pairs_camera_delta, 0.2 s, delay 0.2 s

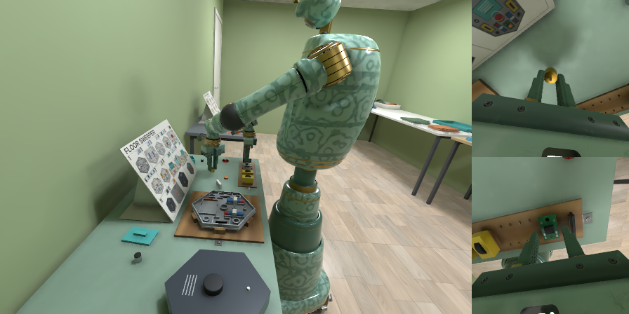R 60 1 1194, -6 92 39, 2 -38 92, 42. L -116 52 1060, -8 92 38, 73 -21 66, 22. Base. Camera 512, 6 -92 -38

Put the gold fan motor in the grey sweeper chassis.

R: position x=+0 y=+0 z=+0 | L: position x=+23 y=+5 z=-90 rotation rx=-0.1 ry=+0.1 rz=-0.3 grip=-22 | base forward=+0 left=+0 turn_left=+0.0
